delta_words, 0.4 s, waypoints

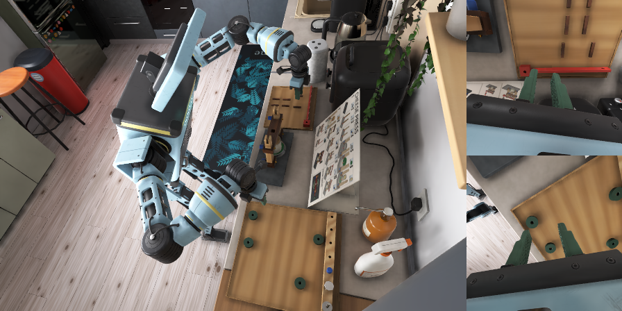R -77 963 478, 15 99 4, 86 -11 -49, 46. L 139 978 999, -1 100 -1, 46 1 89, 24. Base. Camera 2028, -14 81 57, 99 17 0

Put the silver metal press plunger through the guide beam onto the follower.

R right 44 down 8 near 74 tipaway 5 cw 16 tipright 5 L right 18 down 21 away 20 ccw 28 B500500500
